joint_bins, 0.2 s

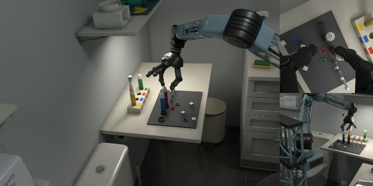R joints -50 50 -70 99 73 77 -32, 759 160 1021, 11 37 -92, 99 -16 5, 40, tips 0 -33 176, 30 124 157, 0 30 178, -30 125 157. Torso joints 470. Base. Camera 35 1268 1800, 55 -65 -52, -81 -58 -12

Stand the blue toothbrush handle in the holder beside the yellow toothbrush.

127 140 131 107 110 130 109 67 128 128 128 128 128 128 128 128 128 128 128 128 128 128 128 128
